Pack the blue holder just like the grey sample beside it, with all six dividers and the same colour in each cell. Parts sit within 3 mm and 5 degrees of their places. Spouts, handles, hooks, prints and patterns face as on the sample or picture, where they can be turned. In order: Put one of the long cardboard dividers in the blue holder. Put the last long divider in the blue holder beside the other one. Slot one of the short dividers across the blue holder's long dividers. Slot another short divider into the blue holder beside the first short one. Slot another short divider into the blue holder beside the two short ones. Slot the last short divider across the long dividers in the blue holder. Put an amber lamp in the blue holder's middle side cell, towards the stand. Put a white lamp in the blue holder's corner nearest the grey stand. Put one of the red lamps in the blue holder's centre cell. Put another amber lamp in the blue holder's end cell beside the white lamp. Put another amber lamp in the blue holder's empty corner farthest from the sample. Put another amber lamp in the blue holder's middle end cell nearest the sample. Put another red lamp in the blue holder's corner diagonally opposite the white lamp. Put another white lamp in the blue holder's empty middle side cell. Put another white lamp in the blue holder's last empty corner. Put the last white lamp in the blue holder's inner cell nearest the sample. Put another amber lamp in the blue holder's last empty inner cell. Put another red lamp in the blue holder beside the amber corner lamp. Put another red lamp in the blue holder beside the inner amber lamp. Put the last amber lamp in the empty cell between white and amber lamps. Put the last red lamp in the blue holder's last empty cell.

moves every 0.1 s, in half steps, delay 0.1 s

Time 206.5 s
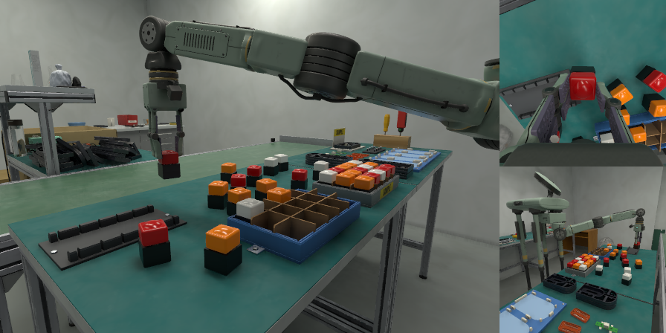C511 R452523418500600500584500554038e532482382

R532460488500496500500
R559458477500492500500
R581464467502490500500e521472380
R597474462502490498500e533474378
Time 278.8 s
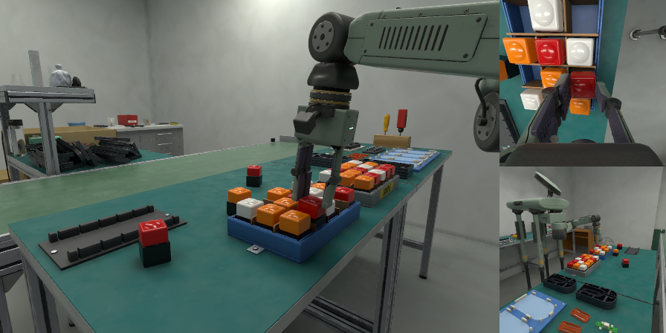C511 R528536372492599507576511436038e586493297

R498512500
R500508500502500500514
hold
hold
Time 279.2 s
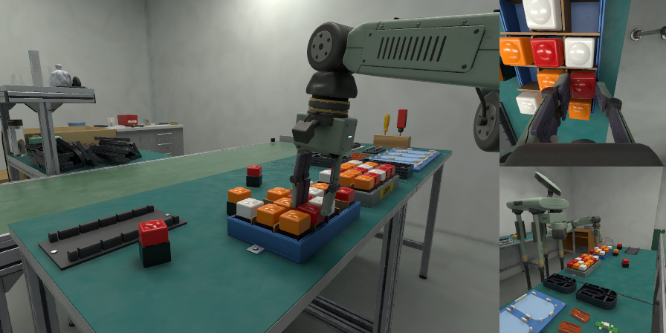C511 R527539372492599507576511436041e586495297

hold
hold
hold
R498486500
R492472499498502500500
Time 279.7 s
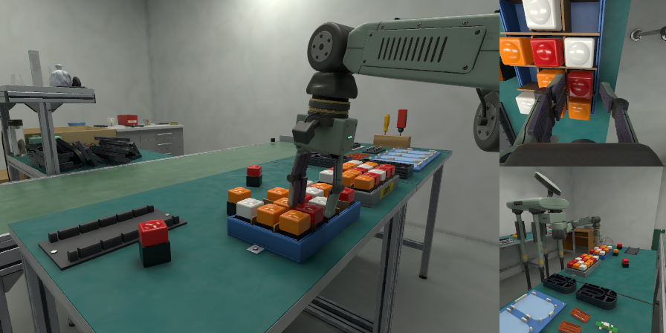C511 R527539372492599507576511436052e586495297

R470458493498506500500
R443454486498508498500e465474521
R415468481497512496500e452478527
R398490478495516497500e441488533
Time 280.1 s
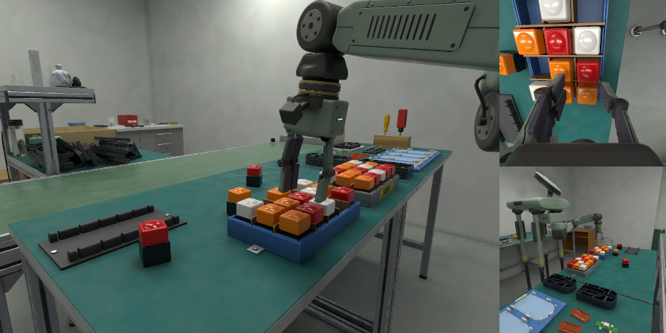C511 R521530371492599506574510434052e582491299

R390500475494518499500e439496535
R388500476494518499500e434496542
R390502475496518499500e435496546
R386504474496518499500e434496553
